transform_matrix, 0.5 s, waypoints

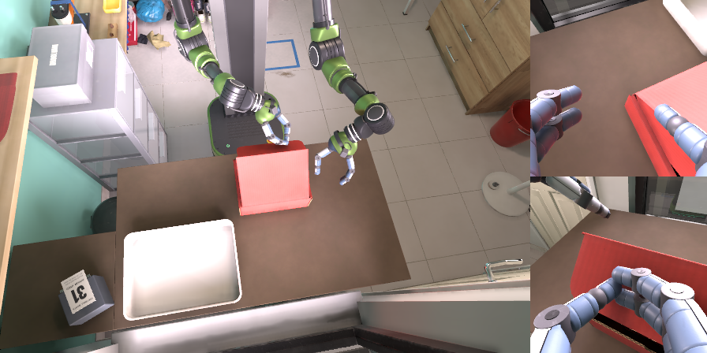R 576 70 230, 77 41 -50, 47 -88 0, 0, tips 0 -6 144, 12 3 146, -12 3 144. L 723 199 226, 57 -32 -76, -50 -86 -1, 69, tips 0 44 146, 12 -43 147, -12 -43 146. Base. Camera 1071 -113 1171, -37 9 -93, 17 99 3
right matrix: 0.438 0.471 0.766 0.576 0.232 -0.882 0.410 0.070 0.869 -0.002 -0.496 0.230; gripper: 0.000; thumb: 0.000 -0.006 0.144; index: 0.012 0.003 0.146; middle: -0.012 0.003 0.144
left matrix: 0.652 -0.503 0.567 0.723 -0.386 -0.864 -0.323 0.199 0.652 -0.009 -0.758 0.226; gripper: 0.069; thumb: 0.000 0.044 0.146; index: 0.012 -0.043 0.147; middle: -0.012 -0.043 0.146
base: 0.000 0.000 0.000

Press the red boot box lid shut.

right matrix: 0.438 0.471 0.766 0.577 0.231 -0.882 0.410 0.069 0.869 -0.003 -0.495 0.229; thumb: 0.000 -0.005 0.144; middle: -0.012 0.004 0.146
left matrix: 0.658 -0.614 0.436 0.741 -0.513 -0.789 -0.337 0.088 0.551 -0.002 -0.835 0.196; gripper: 0.070; thumb: 0.000 0.044 0.145
